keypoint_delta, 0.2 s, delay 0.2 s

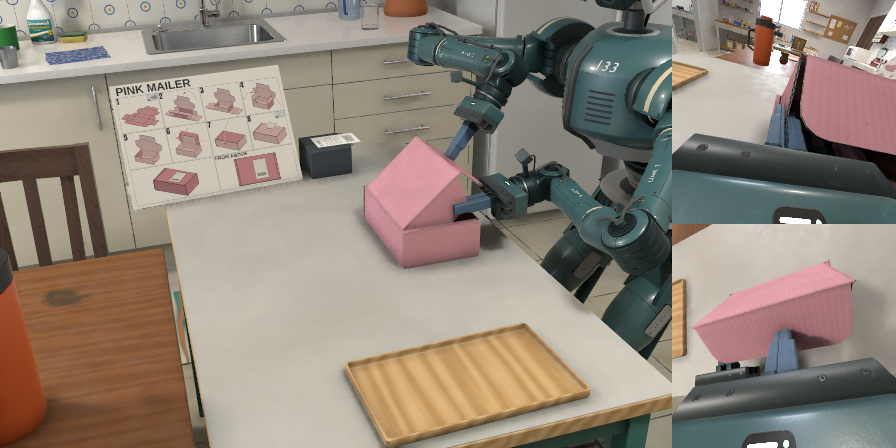R 218 547 1454, -59 76 -28, -29 13 95, 0. L 212 606 1313, -95 9 -29, -29 -2 96, 2. Base. Camera 1515, -2 43 90, 100 4 0

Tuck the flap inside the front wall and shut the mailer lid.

R501498501503500495500502504 L499498499496505516505506485 B500500500
